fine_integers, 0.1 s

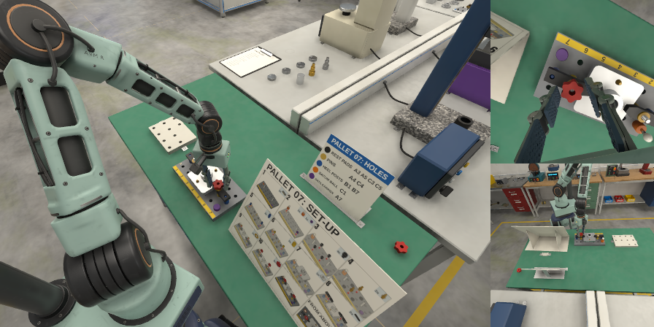R 398 51 958, 0 0 -100, -28 96 0, 46. Base. Camera 11 -274 1655, 56 31 -77, 47 -88 -2
39763,5129,95850,-4378,31107,-14,4586,0,0,0

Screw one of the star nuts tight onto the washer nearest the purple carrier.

39762,5117,95727,-11391,29273,-12,4588,11,20,0
